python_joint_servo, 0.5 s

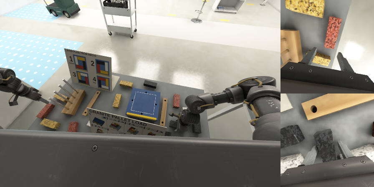R joints 67 38 -121 126 -60 -40 -85, 284 -260 20, 0 0 -100, 97 -25 0, 68. L joints 83 68 -125 50 -54 23 66, 402 742 102, 0 0 -100, 25 97 0, 68. Torso joints 845. Base. Camera 118 3 726, 52 2 -86, 4 -100 0
right.servo_j([1.178, 0.671, -2.120, 2.193, -1.046, -0.698, -1.476])
right.gripper.move(0.068)
left.servo_j([1.451, 1.183, -2.181, 0.868, -0.949, 0.406, 1.155])
left.gripper.move(0.068)
torso.move(0.845)
base.move(0.000, 0.000, 0.000)

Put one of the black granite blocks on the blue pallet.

right.servo_j([1.178, 0.669, -2.120, 2.192, -1.047, -0.698, -1.474])
right.gripper.move(0.006)
